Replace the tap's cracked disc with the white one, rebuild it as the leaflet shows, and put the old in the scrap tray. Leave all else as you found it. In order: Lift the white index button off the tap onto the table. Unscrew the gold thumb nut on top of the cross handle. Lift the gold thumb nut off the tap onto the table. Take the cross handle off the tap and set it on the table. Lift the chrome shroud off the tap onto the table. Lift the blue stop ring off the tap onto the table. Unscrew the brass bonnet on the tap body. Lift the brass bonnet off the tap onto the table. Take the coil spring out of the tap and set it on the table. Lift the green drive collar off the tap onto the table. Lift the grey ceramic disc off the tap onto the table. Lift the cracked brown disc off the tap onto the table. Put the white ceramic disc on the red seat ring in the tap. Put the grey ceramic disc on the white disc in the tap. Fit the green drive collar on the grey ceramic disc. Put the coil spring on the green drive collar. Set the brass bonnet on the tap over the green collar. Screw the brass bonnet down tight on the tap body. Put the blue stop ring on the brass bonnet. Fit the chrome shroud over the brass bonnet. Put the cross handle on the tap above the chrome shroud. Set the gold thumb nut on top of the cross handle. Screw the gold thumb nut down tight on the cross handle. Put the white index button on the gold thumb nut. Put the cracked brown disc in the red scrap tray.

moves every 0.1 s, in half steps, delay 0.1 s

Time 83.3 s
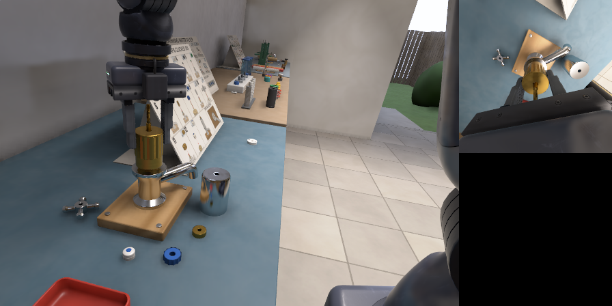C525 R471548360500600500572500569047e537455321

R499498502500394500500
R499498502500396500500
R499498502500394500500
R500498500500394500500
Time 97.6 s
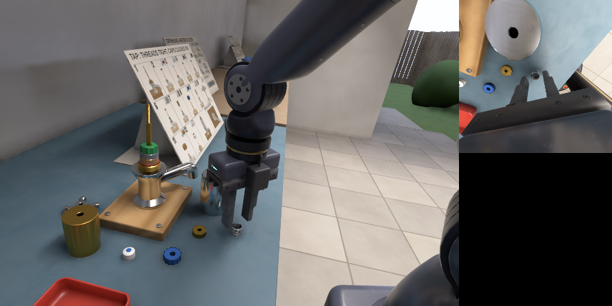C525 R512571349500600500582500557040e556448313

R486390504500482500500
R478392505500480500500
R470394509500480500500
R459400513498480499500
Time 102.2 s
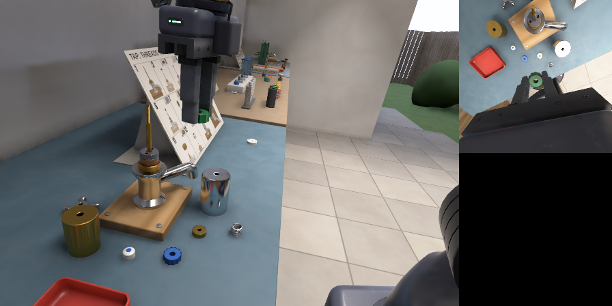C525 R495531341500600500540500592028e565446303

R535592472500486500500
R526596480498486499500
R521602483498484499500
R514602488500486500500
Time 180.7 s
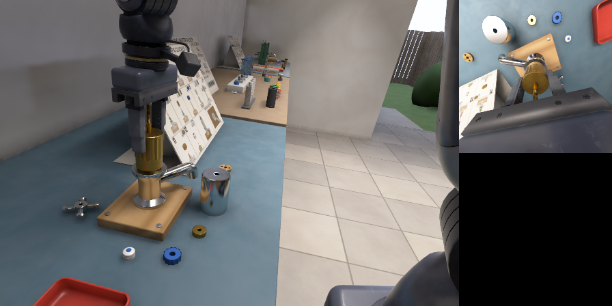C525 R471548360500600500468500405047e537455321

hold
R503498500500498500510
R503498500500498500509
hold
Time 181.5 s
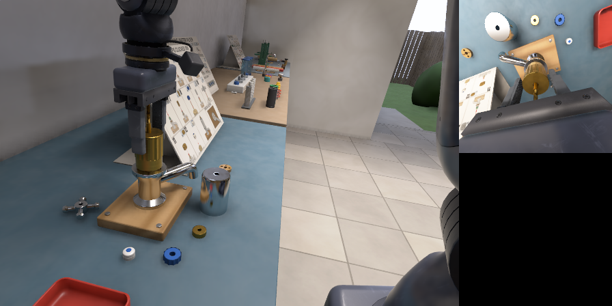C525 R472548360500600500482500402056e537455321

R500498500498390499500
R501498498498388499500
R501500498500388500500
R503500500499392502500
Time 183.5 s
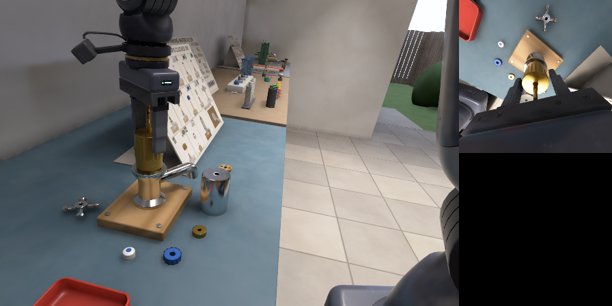C525 R471548360500600500419500558056e537455321

R502500501500392500500
R503500500500390500500
R501498498500390500500
R500498500500392500500
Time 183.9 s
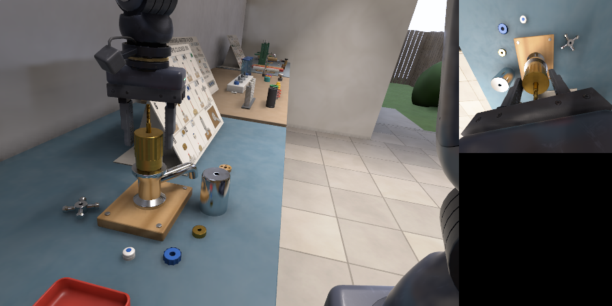C525 R471548360500600500402500481056e537455321

R500498500500388500500
R503500500498416499500
R503500500500460500500
R500500500500490500500
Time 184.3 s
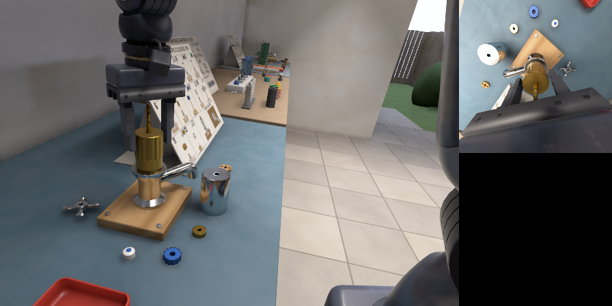C525 R472548360500600500430500428056e537455321

hold
R500498500500500500460
R503498500500500500460
R503500500500500500460
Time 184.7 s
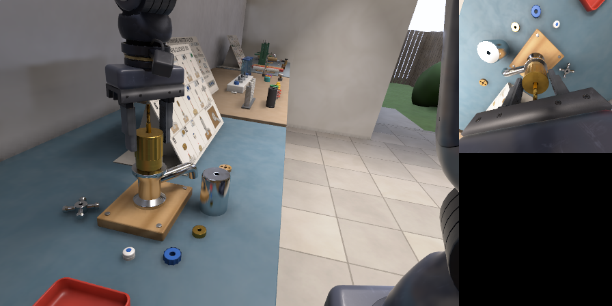C525 R471548360500600500431500428049e536455321

R503500500500500500490
R503500500500500500490
R503500500500500500490
R503500500500526500500
R503500500500570500500
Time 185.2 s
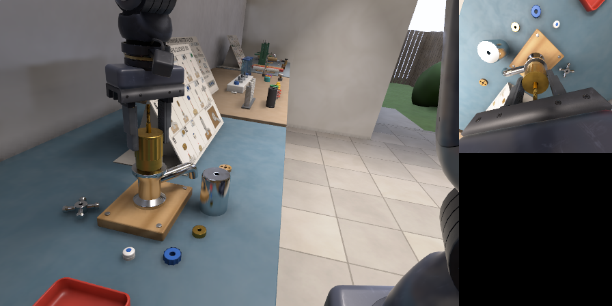C525 R471548360500600500429500429047e537455321

R503500500500600500500
R503500500502610501500
R503500500502610501500
R501500498500610500500
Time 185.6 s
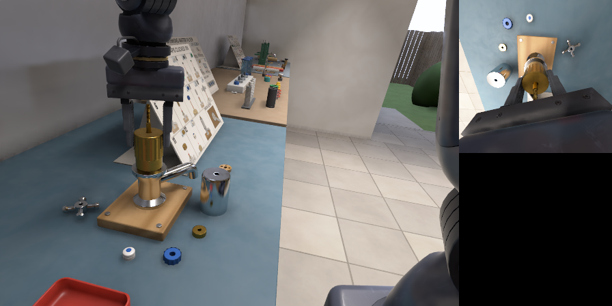C525 R471548360500600500400500495047e537455321

R501500498500610500500
R501500498500610500500
R503500500500610500500
R503500500500610500500
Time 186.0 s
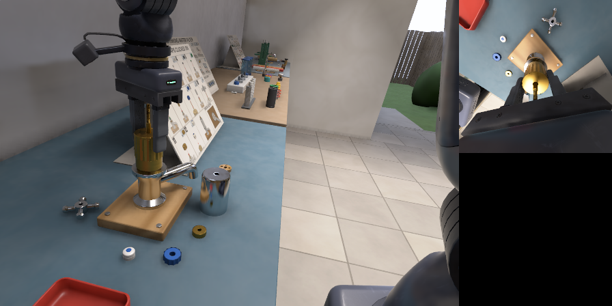C525 R471548360500600500436500577047e537455321

R503500500501612498500
R503500500501612498500
R502500501501610498500
R502500501503608500500
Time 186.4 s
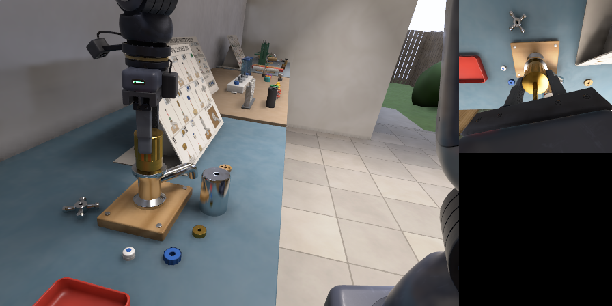C525 R471548360500600499515501599047e537455321

R502500501503612500500
R502500501503610500500
R502500501501610498500
R502500501501610498500
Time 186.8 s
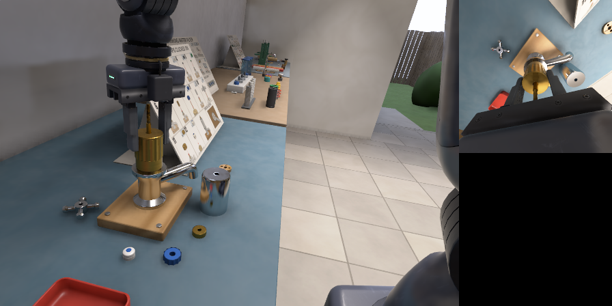C525 R471548360500600499577501564047e537455321

R502500501501610498500
R502500501501608498500
R502500501501610498500
R503500500501610498500
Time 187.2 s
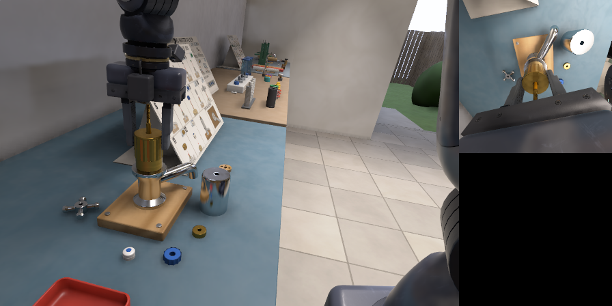C525 R471549360499600499599501486047e537455321

R503500500501610498500
R503500500500610497500
R503500500500610497500
R503500500500610497500
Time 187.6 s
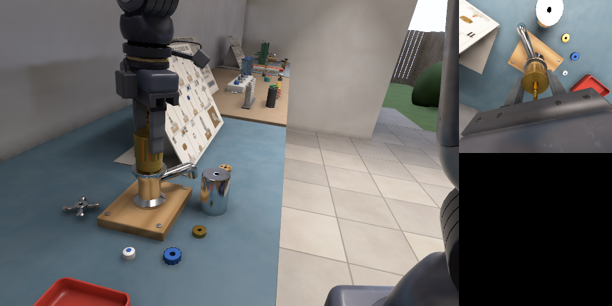C525 R471549360499600500547501412047e537455321

R503500500500610497500
R503500500498610499500
R503500500500584500500
R503500500500540500500
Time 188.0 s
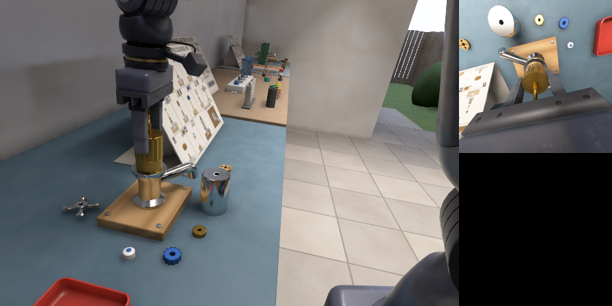C525 R471549360500600500479500402047e537455321

R503500500498510499500
hold
hold
R503500500500500500510
R503500500500500500509
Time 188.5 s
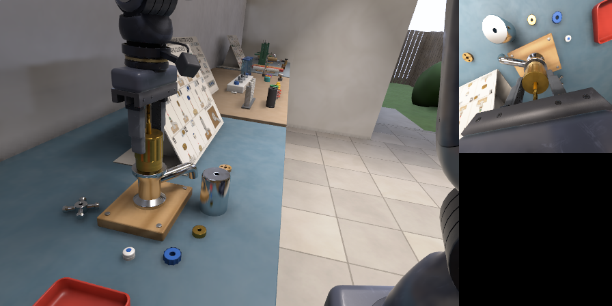C525 R471549360500600500469500405047e537455321

hold
hold
R500498500500476500500
R500498500500434500500
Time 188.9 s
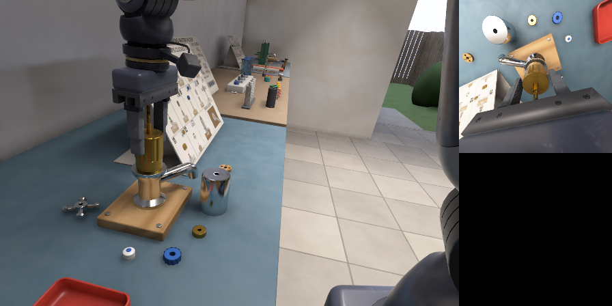C525 R472549360500600500471500404056e537455321

R500500500498406499500
R501500498498396499500
R501500498500396500500
R501498498499394502500
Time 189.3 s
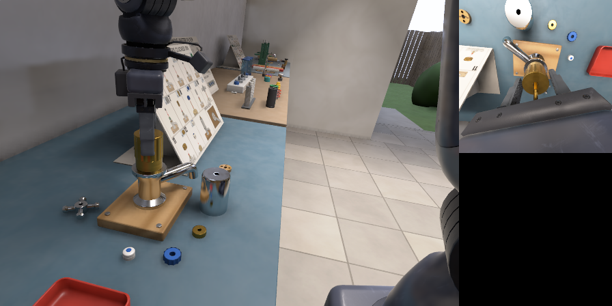C525 R471549360500600500529500404056e536456321

R502498501499394502500
R502498501500396500500
R500500500500396500500
R500500500500396500500
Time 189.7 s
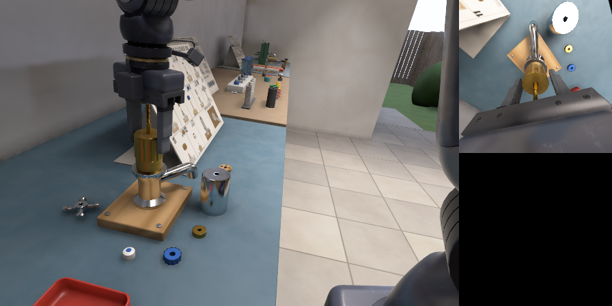C525 R471549360500600500593500463056e537455321

R503498500500396500500
R503498500500396500500
R500500500498394499500
R500500500498396499500
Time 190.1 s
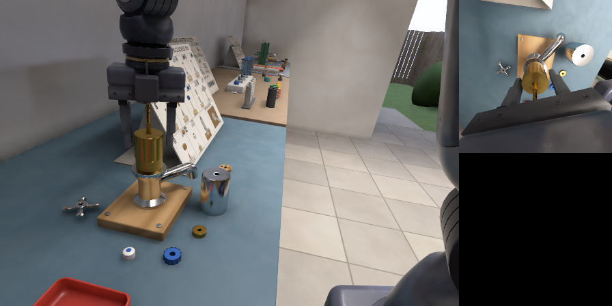C525 R472549360500600500595500531056e537455321

R501498498500396500500
R503498500500396500500
R500500500500394500500
R500500500500396500500
